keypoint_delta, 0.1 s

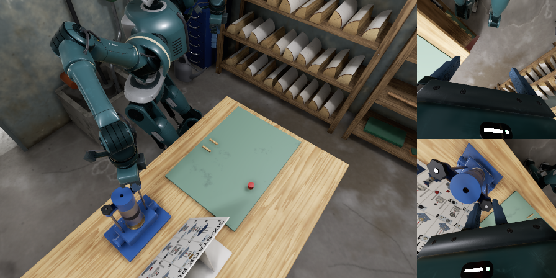R -197 676 357, 0 100 -1, -24 1 97, 27. L 49 664 1099, 0 100 0, 16 0 99, 110. Base. Camera 937, 2 79 61, 100 -2 0

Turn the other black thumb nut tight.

R500500499502500490498500510 L500500500 B500500500
